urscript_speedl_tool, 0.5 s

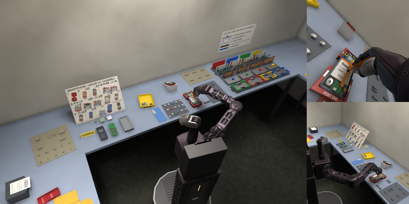R 382 1375 1433, -2 99 15, -41 -15 90, 0, tips 13 33 104, 21 47 106, 5 44 105, -9 36 47, -18 35 43. Base. Camera 2276, 1 72 70, 100 -1 0

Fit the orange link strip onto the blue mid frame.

speedl(in_tool([-0.002, 0.001, 0.006, 0.00, 0.00, 0.00]), a=5)
rq_move(255)
set_thumb([0.000, 0.000, 0.000])
set_index([0.000, 0.000, 0.000])
set_middle([0.000, 0.000, 0.000])
set_ring([0.000, 0.000, 0.000])
set_little([0.000, 0.000, 0.000])
set_base([0.000, 0.000, 0.000])
